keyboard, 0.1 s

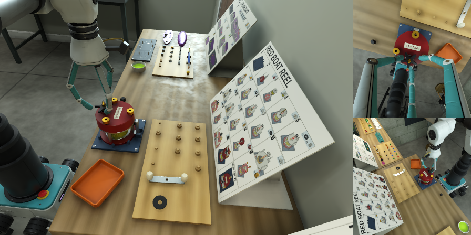R -190 402 471, 0 100 0, -32 0 -95, 48, tips 0 -33 200, 25 15 199, -26 15 200. Base. Camera 530, 4 68 73, 100 -6 0

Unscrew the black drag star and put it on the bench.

> d1 w1 e12 x2
